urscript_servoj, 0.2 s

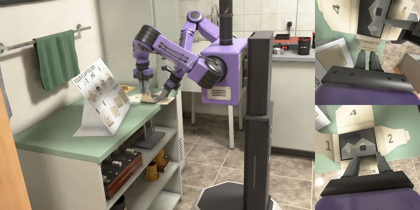R joints 127 21 50 135 41 74 102, 418 -70 19, 58 -2 -82, -4 -100 0, 50. L joints 128 17 53 98 104 78 -54, 477 46 83, 0 0 -100, -100 5 0, 15. Torso joints 651. Base. Camera -295 1541 626, 40 -85 -35, -91 -40 -8
servoj([2.2160, 0.3604, 0.8782, 2.3538, 0.7203, 1.2997, 1.7726]) # right
rq_move(118) # right
servoj([2.2411, 0.2959, 0.9285, 1.7079, 1.8238, 1.3627, -0.9426]) # left
rq_move(213) # left
set_torso([0.651])
set_base([0.000, 0.000, 0.0000])

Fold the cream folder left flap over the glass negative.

servoj([2.2093, 0.3596, 0.8738, 2.3485, 0.7185, 1.2938, 1.7713]) # right
servoj([2.1963, 0.3586, 0.9720, 1.7284, 1.8507, 1.2764, -0.9230]) # left
set_base([0.000, 0.000, -0.0002])
